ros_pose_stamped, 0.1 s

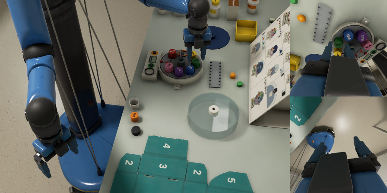R 412 -442 144, 0 0 -100, 0 -100 0, 94. L 418 216 81, 0 0 -100, -70 -71 0, 40. Base. Camera 1046 -717 1113, -47 48 -75, 75 66 -5
right_pose: {position: {x: 0.4115, y: -0.4416, z: 0.1441}, orientation: {x: 1.000, y: 0.000, z: 0.000, w: 0.000}}
right_gripper: {position: 0.0940}
left_pose: {position: {x: 0.4182, y: 0.2159, z: 0.0810}, orientation: {x: 0.925, y: -0.380, z: 0.001, w: 0.000}}
left_gripper: {position: 0.0405}
base: {forward: 0.0000, left: 0.0000, turn_left: 0.000}

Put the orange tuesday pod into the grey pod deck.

right_pose: {position: {x: 0.4115, y: -0.4418, z: 0.1440}, orientation: {x: 1.000, y: 0.000, z: 0.000, w: 0.000}}
left_pose: {position: {x: 0.4170, y: 0.1993, z: 0.1187}, orientation: {x: 0.925, y: -0.379, z: 0.000, w: 0.000}}
left_gripper: {position: 0.0475}
base: {forward: 0.0000, left: 0.0001, turn_left: 0.000}
